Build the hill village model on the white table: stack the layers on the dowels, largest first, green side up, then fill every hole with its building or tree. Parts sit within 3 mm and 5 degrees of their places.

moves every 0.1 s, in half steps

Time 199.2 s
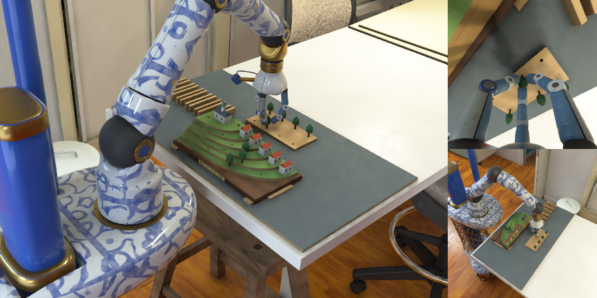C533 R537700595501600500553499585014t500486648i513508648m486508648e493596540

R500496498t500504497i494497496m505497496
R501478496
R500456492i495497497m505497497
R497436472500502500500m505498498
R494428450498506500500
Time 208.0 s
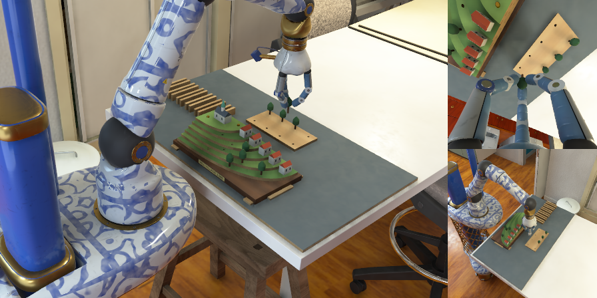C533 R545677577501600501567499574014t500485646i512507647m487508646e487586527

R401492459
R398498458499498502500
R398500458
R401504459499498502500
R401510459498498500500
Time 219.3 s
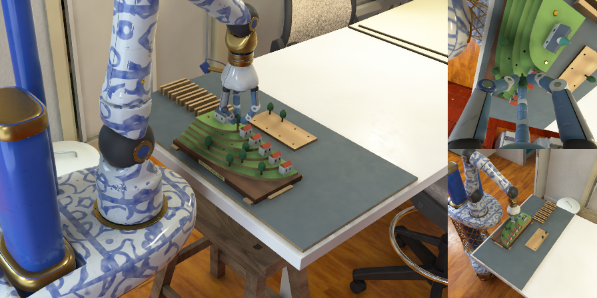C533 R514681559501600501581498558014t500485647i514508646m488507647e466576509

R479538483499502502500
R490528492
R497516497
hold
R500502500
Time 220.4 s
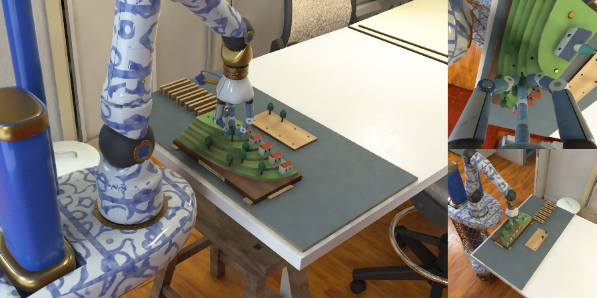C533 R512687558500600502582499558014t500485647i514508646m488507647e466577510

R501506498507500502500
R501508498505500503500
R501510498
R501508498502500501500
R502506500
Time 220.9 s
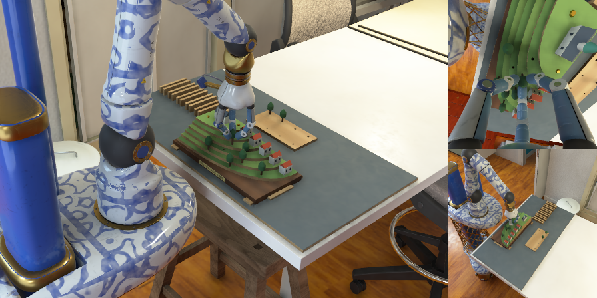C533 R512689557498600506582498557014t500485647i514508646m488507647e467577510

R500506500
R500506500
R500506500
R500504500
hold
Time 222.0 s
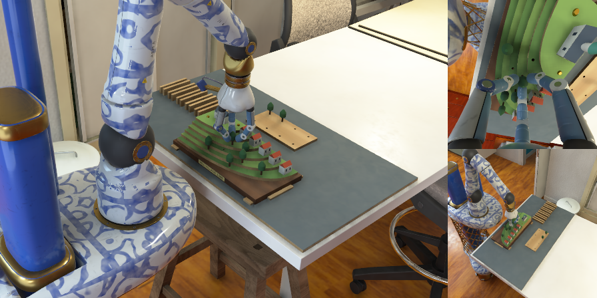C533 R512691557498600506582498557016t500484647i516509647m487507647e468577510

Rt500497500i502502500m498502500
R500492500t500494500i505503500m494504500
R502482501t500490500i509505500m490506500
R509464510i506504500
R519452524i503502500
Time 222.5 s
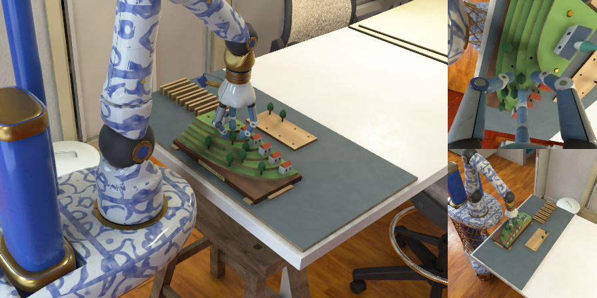C533 R513687558498600506582498557035t500475647i523513647m479512647e466577509

R535456547498502499500
R550468568
R560482584496502499500
R563494587
R563504587498502499500
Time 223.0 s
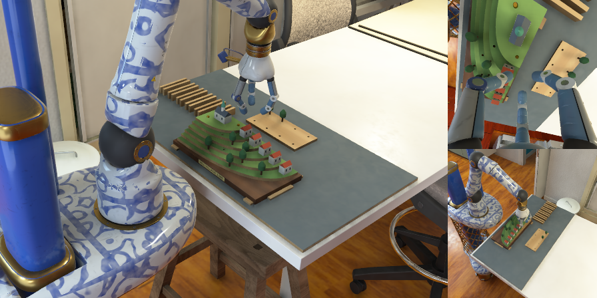C533 R526679575499600503583499556038t500473647i523514647m476514647e477581521

R563512587500502498500
R565524585499502496500
R562532581499502496500
R556540574500502498500
R547544564500502498500
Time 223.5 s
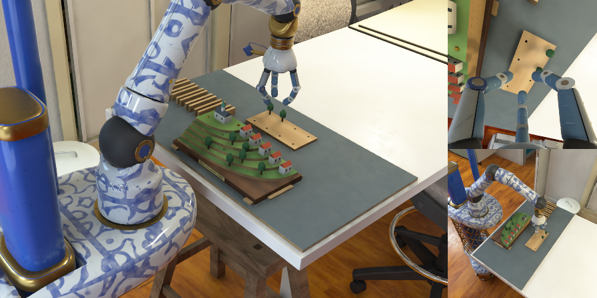C533 R543686597500600500584500555038t500473647i523514647m476514647e492595540

R535542547
R522534530
R512518514
R505508505
hold
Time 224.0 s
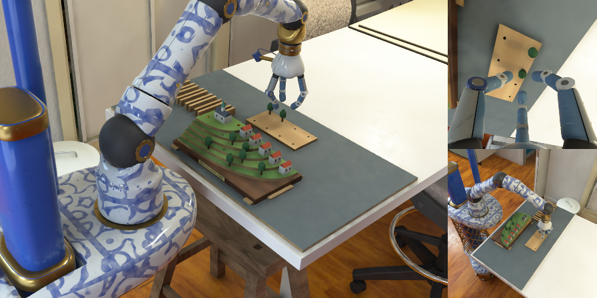C533 R548693604500600500584500554038t500473647i523514647m476514647e498604547

R500500500
hold
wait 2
R500516500t500506500i495497500m506496500
R500532500500502500500
R500538500t500506500i495497500
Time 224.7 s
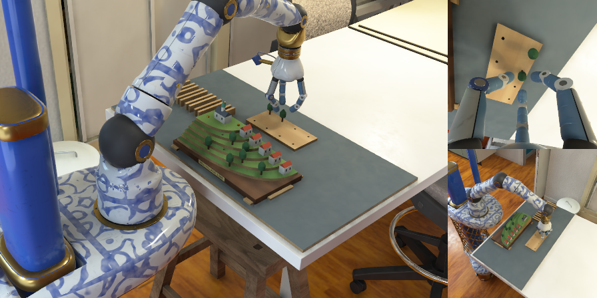C533 R549696604501600500584500554030t500477647i520512647m480512647e498605548

R500530498t500506500i495497500m506496499
R500516498t500506500i495497500m506497499
R500506500t500506500i495497500m506497500
Rt500506500i495497500m505497500
Rt500506500i495497500m505497500
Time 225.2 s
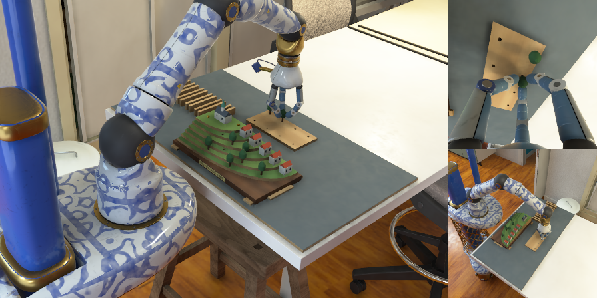C533 R549700604501600500584500554015t500485647i514508647m487508647e499606548

Rt500503499i496498498m504498498
R500496500t500503497i495497496m505497496
R500478500
R500454498i495497497
R495428495m504498498
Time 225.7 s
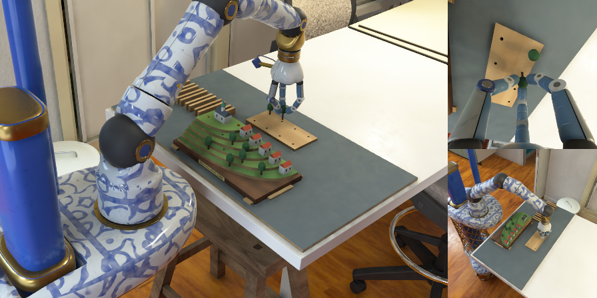C533 R548696604501600500584499554014t500485646i514508646m487507646e498604547

R491410490
R481404476
R469406460
R455418443
R443436432498502500500
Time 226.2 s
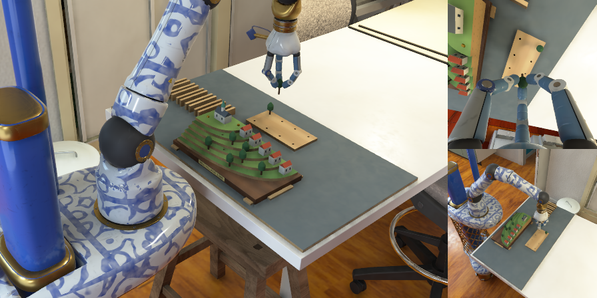C533 R542672596501600501584499554014t500486646i514508646m487507646e489591537

R435458422
R431478414499502502500
R430492411499502502500
R430500411
R428512413498502500500
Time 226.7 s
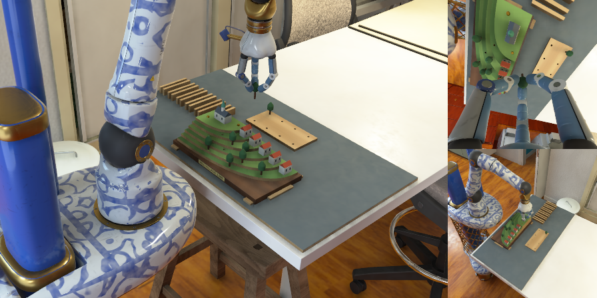C533 R523667575501600501585498552014t500486646i514508646m487507646e471579517

R431526414498504500500
R437546423
R446562433
R463572454
R479570472
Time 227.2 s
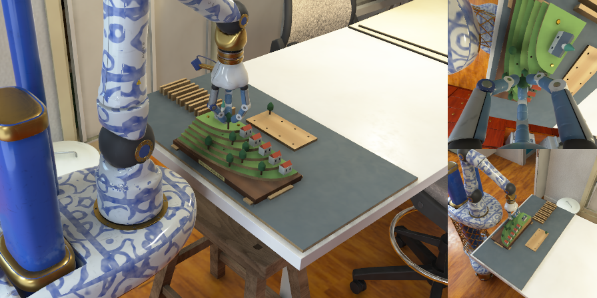C533 R508680557502600500586498551014t500486646i514508646m487507646e461576504

R491556488
R497538495
R498518499
R500508498
R500502500
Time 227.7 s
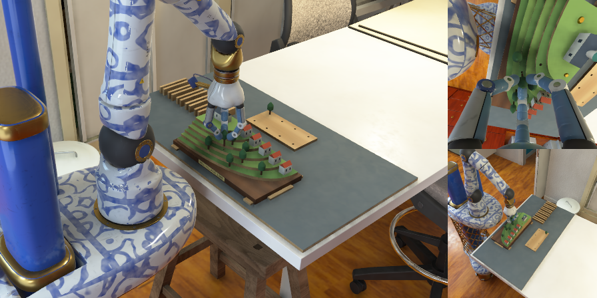C533 R507689555501600500586499551014t500486646i514508646m487507646e463576507

R500500500
hold
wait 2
R500502498502502501500
R500506498504500501500
R500508498504500501500
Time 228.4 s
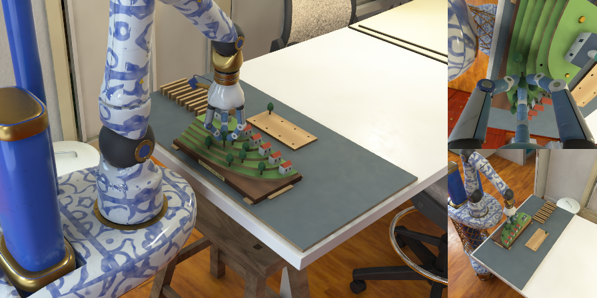C533 R507689555501600501586499551014t500486646i514508646m487507646e463576507

R500506500
R502506500
R502508500
R502508500
R500506500
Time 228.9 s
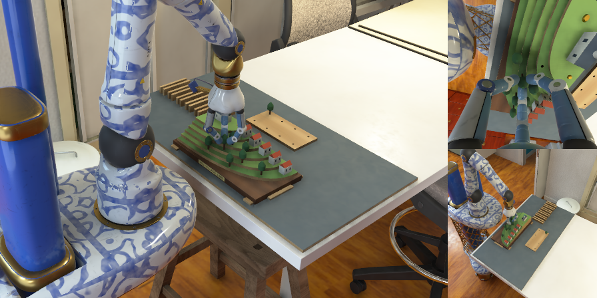C533 R507692555500600502586498550014t500486646i514508646m487507646e464576508

R500506500
R500506500
hold
hold
hold
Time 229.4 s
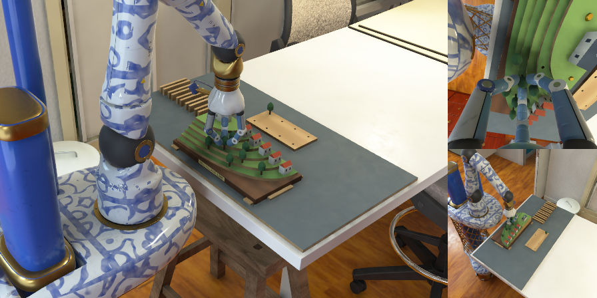C533 R507693555500600503586498550014t500486646i514508646m487507646e465576509

R500502500t500502499i498499499m502499499
Rt500500499i499500500m501500500
Rt500499500i501501500m499501500
Rt500498500i502501500m498501500
Rt500498500i502501500m498501500
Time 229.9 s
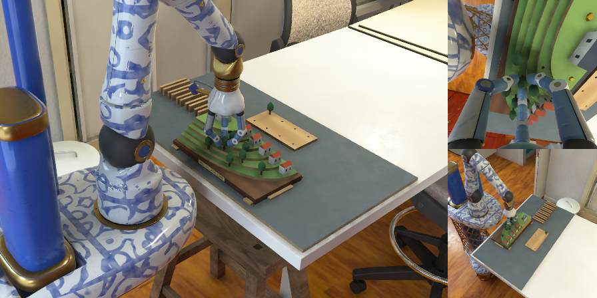C533 R507693555500600503586498550017t500484646i515509647m486508647e465576509

Rt500497500i503501500m497501500
R500492500t500492500i507504500m493504500
R500482500t500491500i507504500m492505500
R504464507500498500500
R511450520500496500500t500496500i503502500
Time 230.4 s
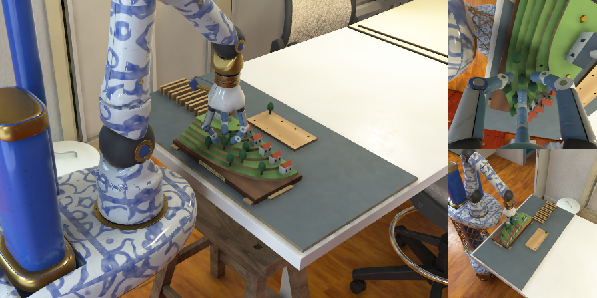C533 R507689555501600503586498551034t500475646i522513647m478513647e463576507

R524448546500492500500
R536456569500490500500
R546472585498486500500
R550484591498484499500
R550496592500484498500
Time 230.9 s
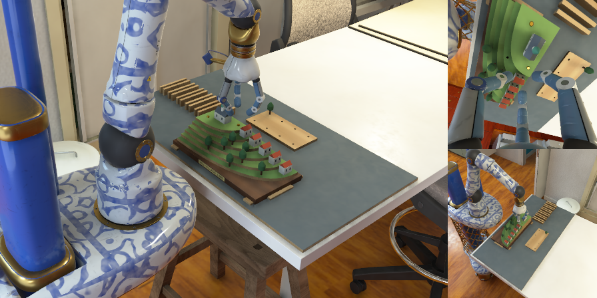C533 R517679573500600501580499560038t500473646i523513647m477514647e471579517

R551504594500486500500
R551510594502486500500
R551518594501484498500
R550526591501484498500e544552577
R547534587500486498500
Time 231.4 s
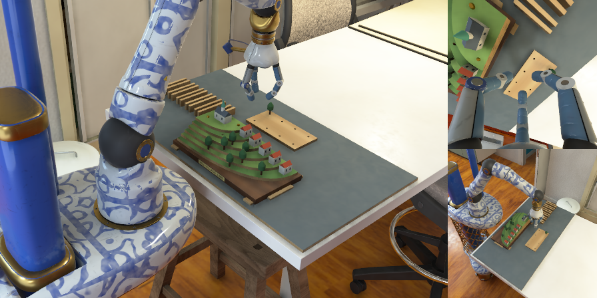C533 R531682597500600500571500570038t500473646i523513647m477514647e485590537

R543540580501486498500
R538542569501488498500
R527538551501492498500
R517530533501494498500
R508518516
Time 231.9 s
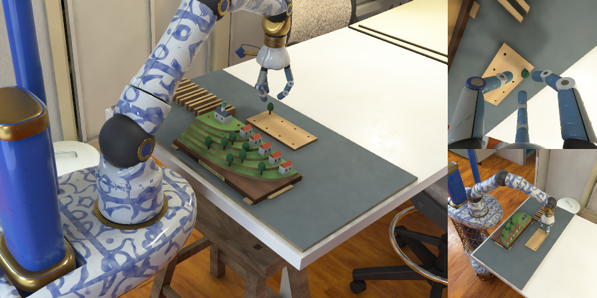C533 R540692613501600499564500576038t500473646i523513647m477514647e494604551

R506508507
hold
hold
hold
hold
hold
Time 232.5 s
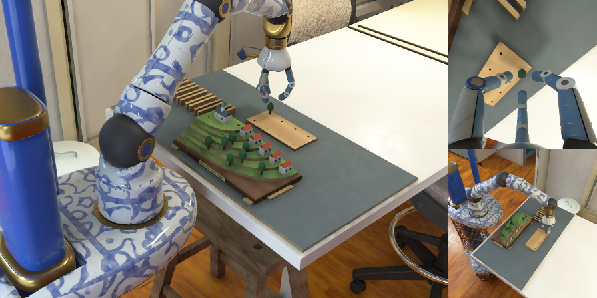C533 R540693614501600500564499577038t500473646i523513647m477514647e494605551

R500516498500500502500t500504500i496497500m504497500
R500532498
R501538498i495497500m504497500
R500532500t500504501i495498500m505497500
R500518500t500504501i495498500m505498500
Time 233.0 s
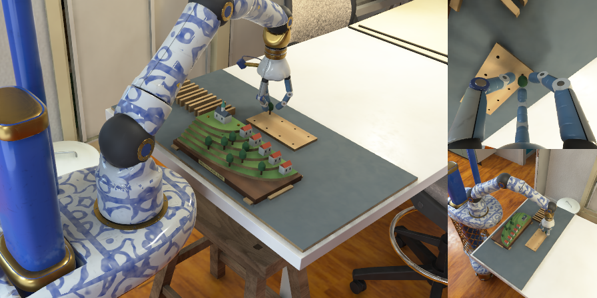C533 R540700614500600500564500577026t500478647i518510647m482510647e496608553

R500506500t500504500i495497500m505498500
Rt500506500i495497500m505497500
Rt500506500i495497500m505497500
Rt500505500i495497500m505497500
R500496500t500502499i498499499m502499499
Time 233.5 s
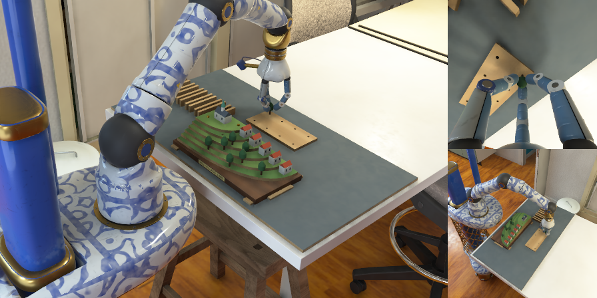C533 R541700614501600500564500577014t500484648i513508648m487508648e496608553

R500482498t500504498i495497497m505497497
R497462497
R491440488502498500500
R484426477500494500500
R474422461500492500500
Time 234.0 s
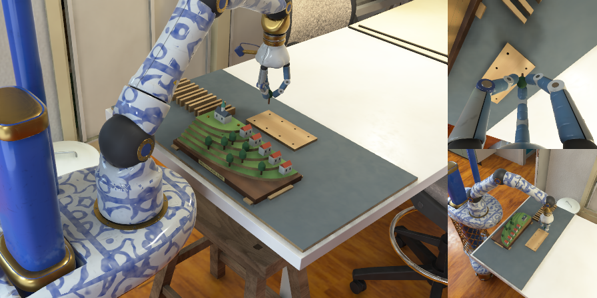C533 R538687610501600501562499578014t500484647i512507647m488508647e493601548

R464426447499490502500
R455440435499486502500
R448456426498484500500
R444474419498484500500
R441486416498484500500
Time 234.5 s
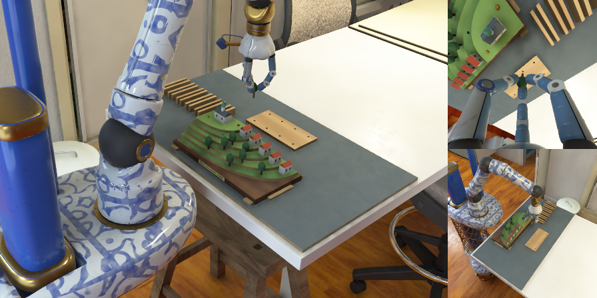C533 R525675592501600501551499586014t500484647i512507647m488508647e481586531

R441496416498482500500
R441504416498482500500
R442512418499484502500
R445518423497484503500
R455528437496486501500
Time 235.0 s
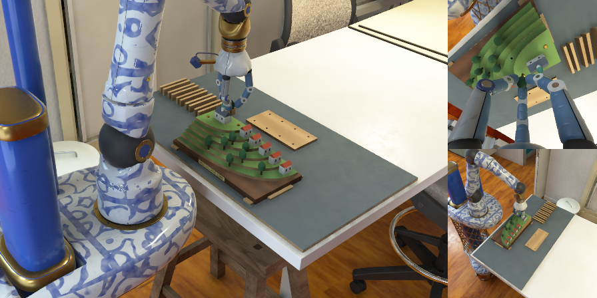C533 R509678571501600501538499593014t500484647i512507647m488508647e468577514

R467534453498490500500
R480532472
R492526485
R499516496
R500506500
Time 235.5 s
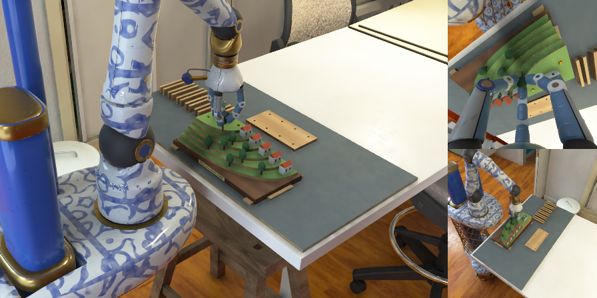C533 R506684566501600500535499594014t500484647i512507647m488508647e465577511

R500502500
hold
hold
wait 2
R500502500496500501500
R500506500494500500500
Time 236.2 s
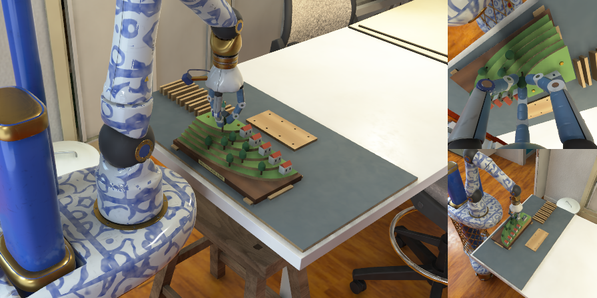C533 R506685566500600498535501594014t500484647i512507647m488508647e466577512

R500508500494500500500
R498508500496500501500
R500508500
R502508501
R502508500
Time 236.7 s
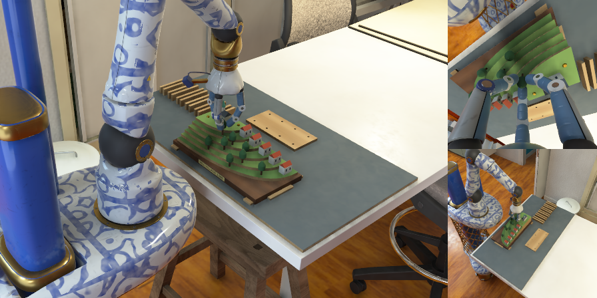C533 R506687566500600496535504594014t500484647i512507647m488508647e468577514

R500506500
R500506500
R500506500
Rt500504498m503497498
hold
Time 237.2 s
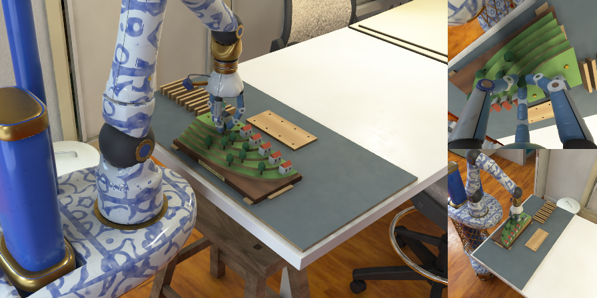C533 R506689566500600496535504594014t500484647i512507647m487507647e468578515

hold
R500500500t500502499i498499499m502498499
R500502500t500500501i501500500m501500500
Rt500499500m499501500
Rt500498500i502501500
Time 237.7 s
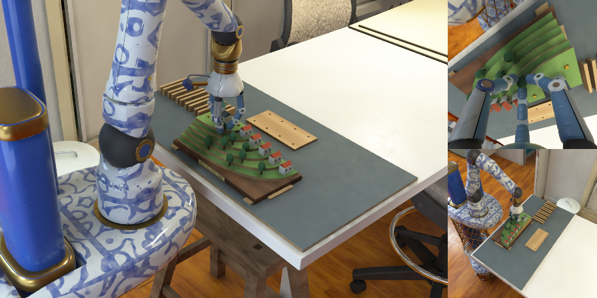C533 R506689566500600496535504594016t500483647i513508647m486508647e469578515

Rt500498500i502501500m498501500
R500498500t500497500i503502500m497502500
R500492500t500492500i507504500m493504500
R500482500t500490500i510505500m490505500
R500466500
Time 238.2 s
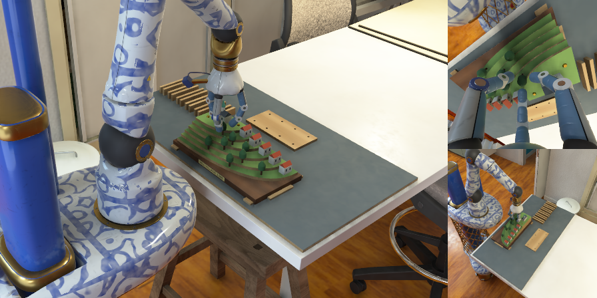C533 R506686566500600496535504594034t500474647i521512647m479512647e468577514

R500452500i505503500m495503500
R500436500t500499500
R500426500502500500500t500500499
R500438500504500501500
R500458500506500500500
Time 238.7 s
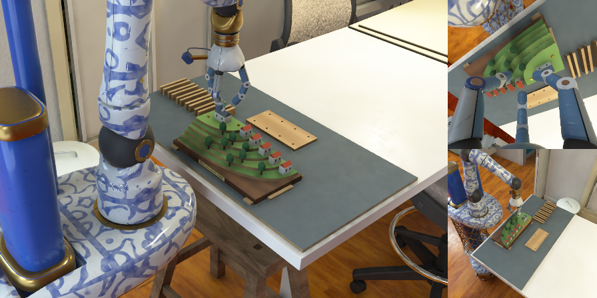C533 R506670566500600499535501594040t500472647i524514647m476514647e462576507

R502478500504500501500
hold
hold
hold
hold
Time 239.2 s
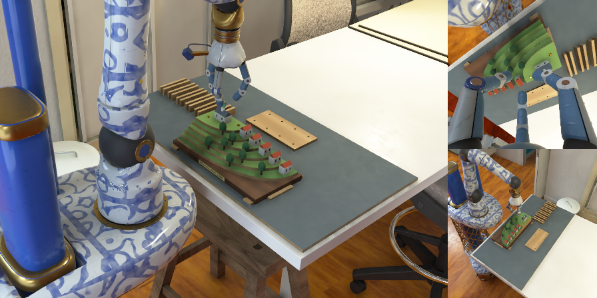C533 R506669566500600500535500594040t500472646i524514647m476514647e461576506

hold
hold
hold
hold
hold
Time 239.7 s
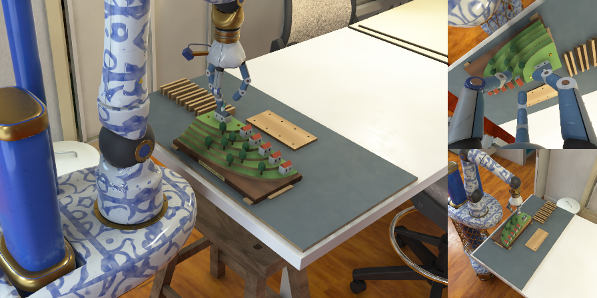C533 R506669566500600500535500594040t500472646i524514647m476514647e461576506

done
